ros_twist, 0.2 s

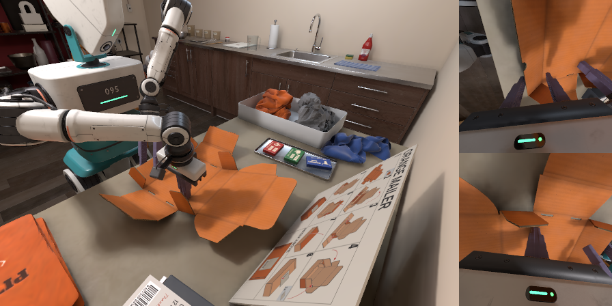R 532 -48 16, -14 13 -98, -99 -8 13, 0. L 355 -43 41, 29 -41 -87, 96 17 24, 56. Base. Camera 904 -347 495, -48 67 -57, 81 59 2

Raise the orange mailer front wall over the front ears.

right_twist: {linear: {x: 0.000, y: 0.000, z: 0.000}, angular: {x: 0.00, y: 0.00, z: 0.00}}
right_gripper: {position: 0.000}
left_twist: {linear: {x: 0.066, y: -0.005, z: 0.066}, angular: {x: 0.00, y: 0.37, z: -0.18}}
left_gripper: {position: 0.038}
cmd_vel: {linear: {x: 0.000, y: 0.000}, angular: {z: 0.00}}
